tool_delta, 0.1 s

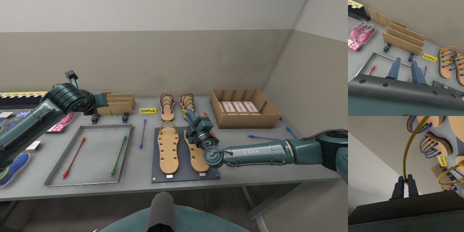R 62 369 440, -32 -11 94, -41 91 -3, 11. L -306 326 448, -18 63 75, 97 -2 24, 30. Base. Camera 539, 0 66 75, 100 0 0

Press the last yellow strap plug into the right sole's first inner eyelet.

R491520499491502460489 L500500500 B500500500
